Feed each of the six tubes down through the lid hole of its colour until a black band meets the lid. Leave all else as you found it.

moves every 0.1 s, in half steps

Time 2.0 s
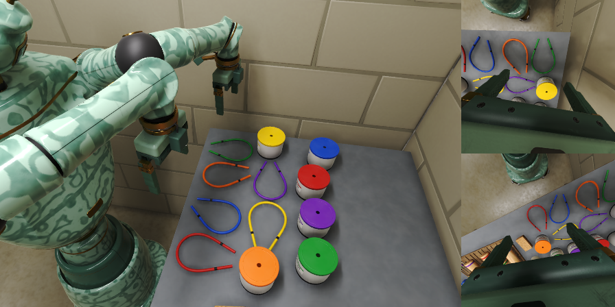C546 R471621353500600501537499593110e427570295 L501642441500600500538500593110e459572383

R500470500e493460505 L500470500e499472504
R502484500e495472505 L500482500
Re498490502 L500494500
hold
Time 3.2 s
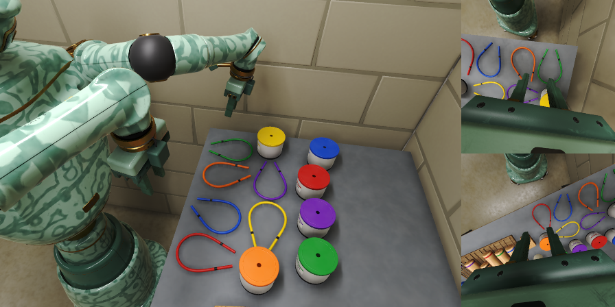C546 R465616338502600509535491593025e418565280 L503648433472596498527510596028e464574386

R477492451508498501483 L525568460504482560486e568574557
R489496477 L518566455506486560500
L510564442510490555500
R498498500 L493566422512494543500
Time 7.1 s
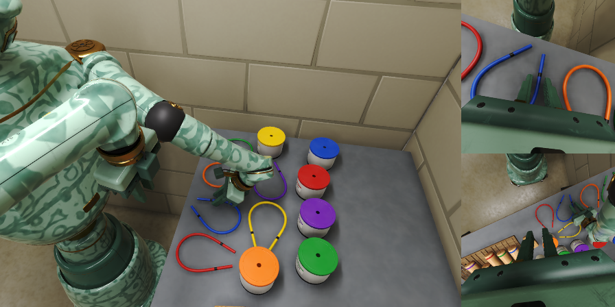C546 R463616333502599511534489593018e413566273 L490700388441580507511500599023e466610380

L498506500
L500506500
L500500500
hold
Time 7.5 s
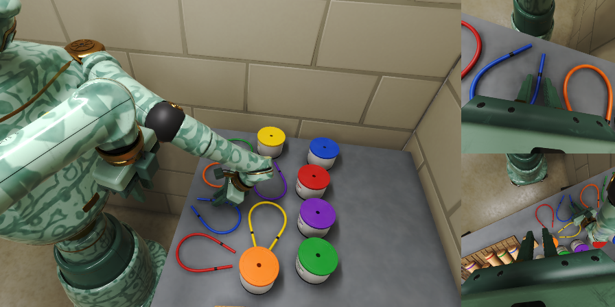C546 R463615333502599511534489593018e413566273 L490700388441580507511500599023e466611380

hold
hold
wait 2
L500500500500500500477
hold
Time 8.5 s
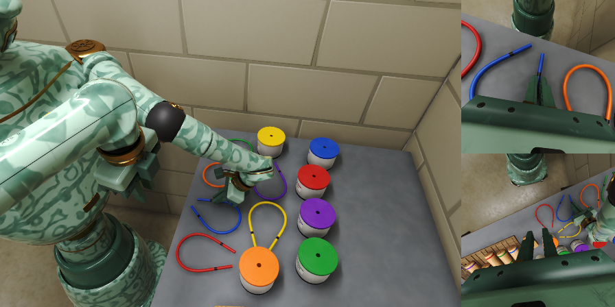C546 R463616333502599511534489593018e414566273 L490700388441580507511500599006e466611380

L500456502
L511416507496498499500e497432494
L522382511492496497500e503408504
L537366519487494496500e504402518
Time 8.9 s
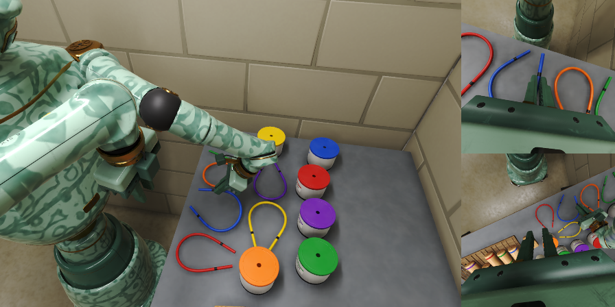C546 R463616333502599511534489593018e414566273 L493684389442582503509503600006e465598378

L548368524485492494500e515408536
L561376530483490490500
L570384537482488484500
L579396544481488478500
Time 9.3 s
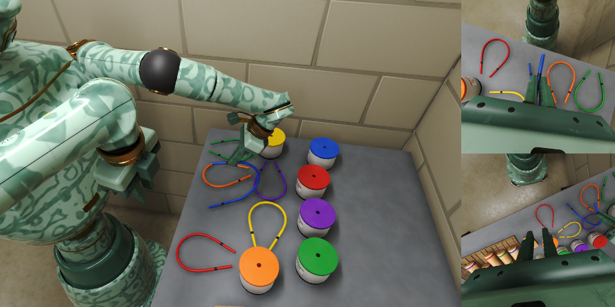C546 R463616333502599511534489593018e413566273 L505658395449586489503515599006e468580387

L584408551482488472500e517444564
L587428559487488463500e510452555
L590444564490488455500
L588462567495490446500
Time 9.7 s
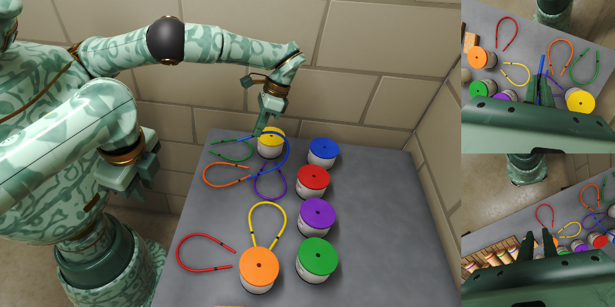C546 R463616333502599511534489593018e413566273 L523643407473593476499525597006e471570399

L588476569500490441500
L586490571504490441500e495486507
L587498573506490439500e497490506
L587504573510490440500e501498506
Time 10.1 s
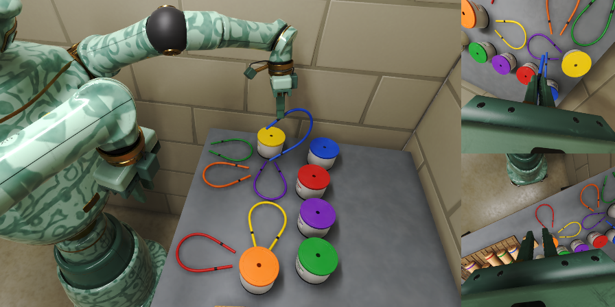C546 R463616333502599511534489593018e413566273 L542640421515596477503523597006e471567402

L587508573512490440500e508504511
L593508576514492444500
L597510578517494449500
L599526575518496457500
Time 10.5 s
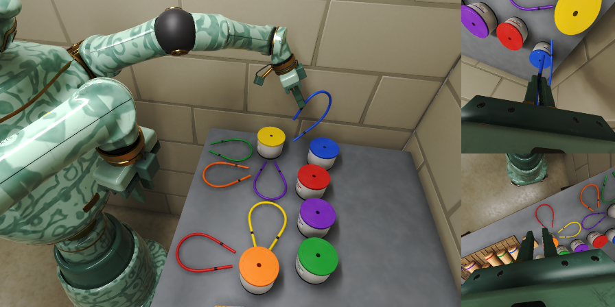C546 R463616333502599511534489593018e413566273 L561641437551585487505512599006e475571407

L598548565519496465500
L582580527515498476500
L564604483
L554586450
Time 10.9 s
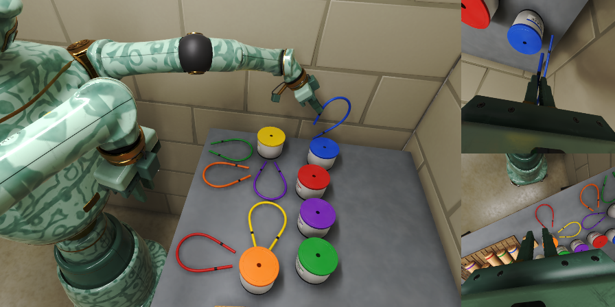C546 R463616333502599511534489593018e413566273 L579656444565576496505501600006e483589414

L548548439
L535518449
L520510467
L508504483500500498500
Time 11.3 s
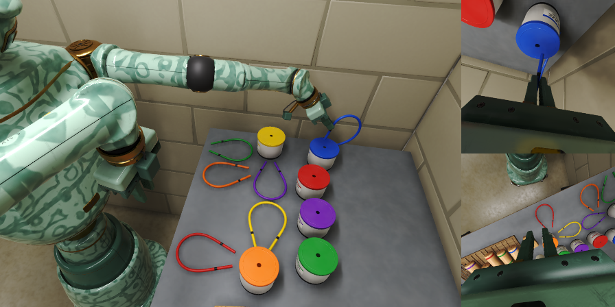C546 R463616333502599511534489593018e413566273 L586663435565576496505501600006e484601415

L503502492
hold
hold
hold
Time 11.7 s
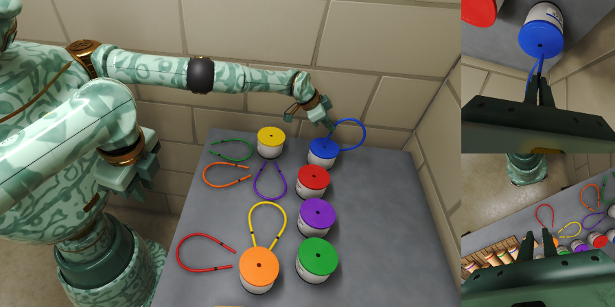C546 R463616333502599511534489593018e413566273 L587663433566575496505500600006e484602415

hold
L500498500
hold
hold
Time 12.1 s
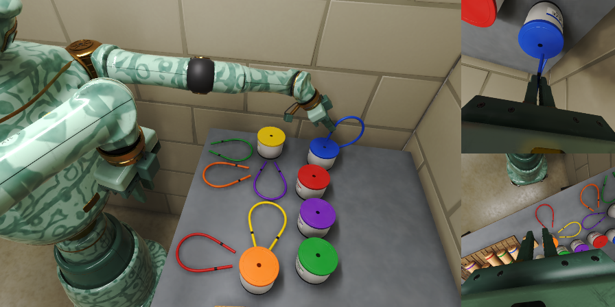C546 R463616333502599511534489593018e413566273 L587663433566575496505500600006e484602415

hold
hold
L498500498
L499500496
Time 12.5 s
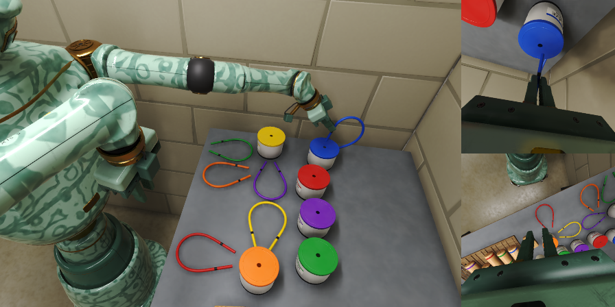C546 R463616333502599511534489593018e414566273 L587663433566575496505500600006e484602415

L499502494
L499504494
L499506494
L499508494
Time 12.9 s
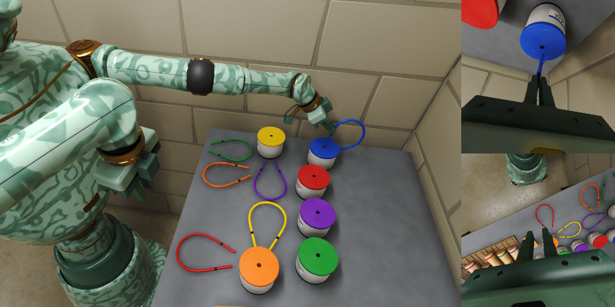C546 R463616333502599511534489593018e413566273 L587664432566575496505500600006e484603414

L499508494
L499508496
L498510498
L496510501
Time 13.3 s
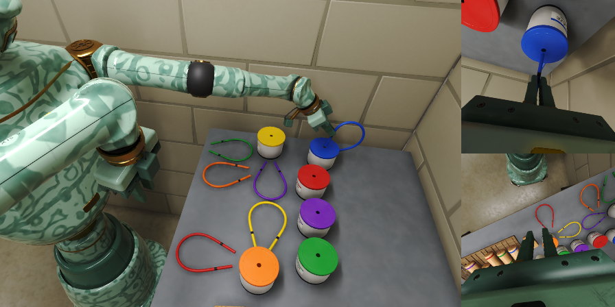C546 R463616333502599511534489593018e413566273 L587666431566575496505500600006e484604414

L496510501
L498508500
L498510500
L496510501
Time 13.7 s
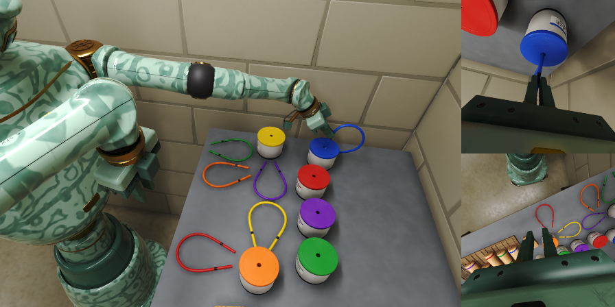C546 R463616333502599511534489593018e413566273 L587669431566575496505500600006e484605414

L496510501
L496508499
L496508501
L496510501
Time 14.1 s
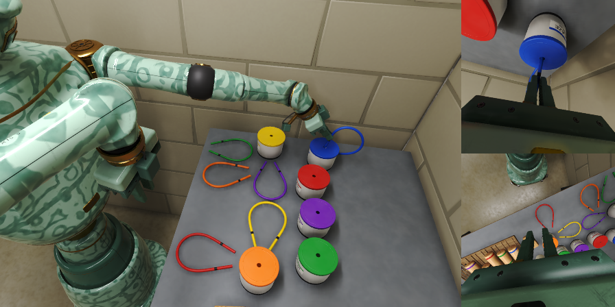C546 R463616333502599511534489593018e413566273 L586671431566575496505500600006e484606414

L498510500
L498510498
L496510501
L496510501
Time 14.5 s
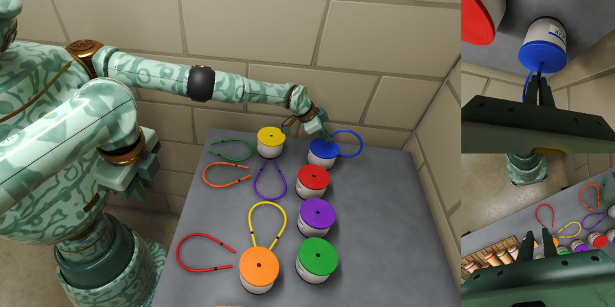C546 R463616333502599511534489593018e413566273 L586673431566575496505500600006e484607414

L496508501
L498508500
L498510500
L496510501502500500500
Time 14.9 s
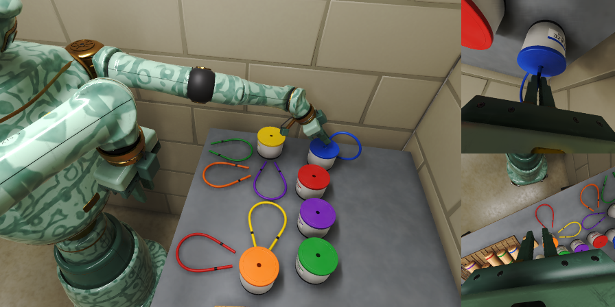C546 R463616333502599511534489593018e413566273 L585675431566575496505500600006e484609414

L496510501
L496510499
L498508500
hold
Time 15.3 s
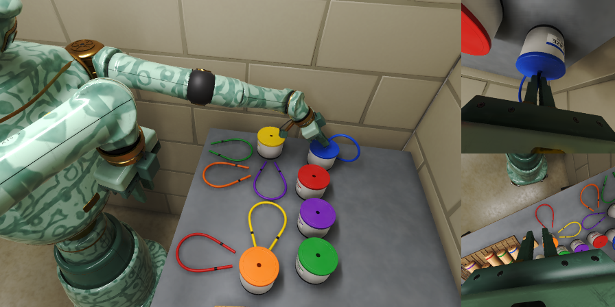C546 R463616333502599511534489593018e413566273 L585678431566575497505499600006e483610414

hold
L498498500
hold
hold
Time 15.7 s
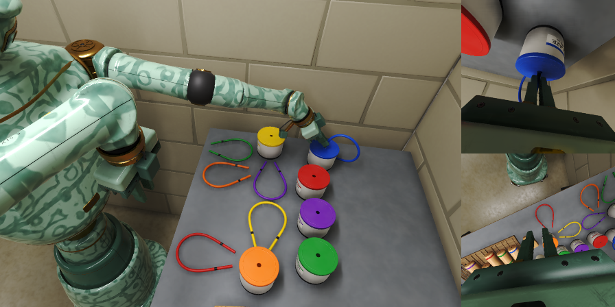C546 R463616333502599511534489593018e413566273 L585678431566575497505499600006e483610414

R481490491500498500500 L500498500500500500517
R459480477500496498500 L498496500
R424462460497492496500 L492490501
R400450449497490496500 L486480498502502500500
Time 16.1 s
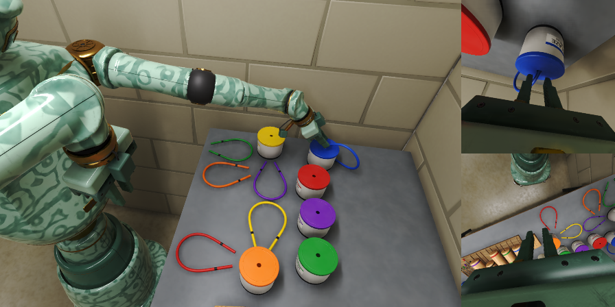C546 R452610328503599510530489595018e406564268 L584677431566575497505499600023e483609413

R413458455498492498500 L473464494506508499500
R441472470 L458456488510516501500e485444446
R474488485498498500500 L453464480518528500500e479458438
R491496495 L456476476524536499500
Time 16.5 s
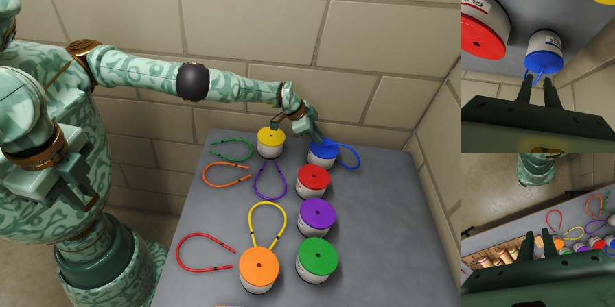C546 R442605322504599510527489596018e395562261 L576669428566575494520490597023e480599403

L460490471528544498500
R498498500500500502500 L462498471530550498500
L463506469532554496500
L468510470532556496500
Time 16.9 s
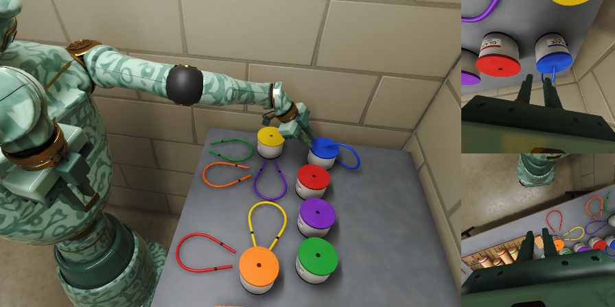C546 R442605322503599510527490596018e395562261 L568669421564576487552469579023e477596395

L470512470534560495500
R500500502 L472512470531564494500
L472514472531566492500e497504494
L476514473531566490500
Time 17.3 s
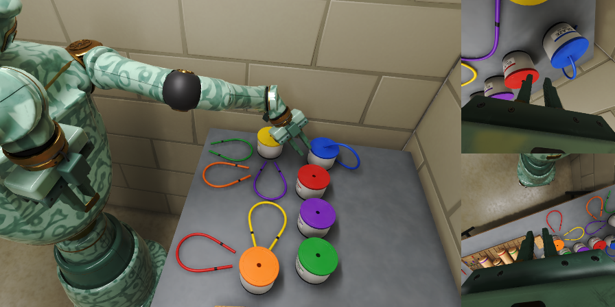C546 R442605322503599510527490596018e395562261 L563672415559577476578452539023e475598392

L476512475528568486500
L479512477526568484500
L479510479524570483500
L481510478524570481500e508510513
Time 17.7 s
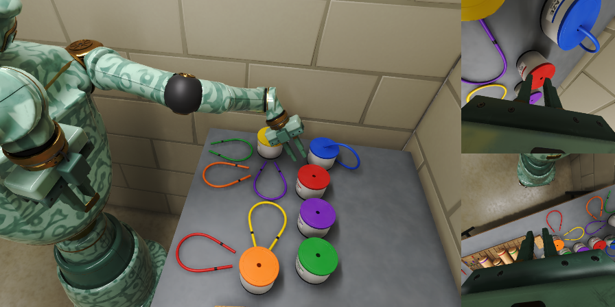C546 R442605322503599510527490596018e395562261 L558675410553576462579440488023e476600393

L481508478521570477500e508506515
L479508477519570475500e508508515
L479508477519570473500e508510515
L479506477516568470500
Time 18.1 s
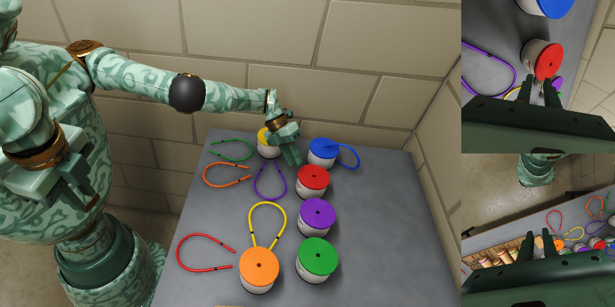C546 R442605322503599510527490596018e395562261 L554677405544574449549433445023e477602396

L476506475514568466500
L474506473513568464500
L474506471513566462500
L472506470511564460500
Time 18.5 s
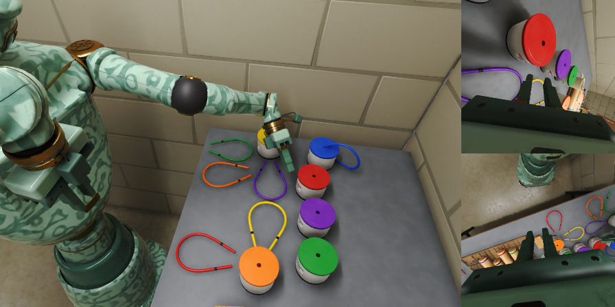C546 R442605322503599510527490596018e395562261 L549678399534569436499433426023e478605397

L469506466508562458500
L467506464508560458500e498502498
L462506459510560456500
L458506455510558454500
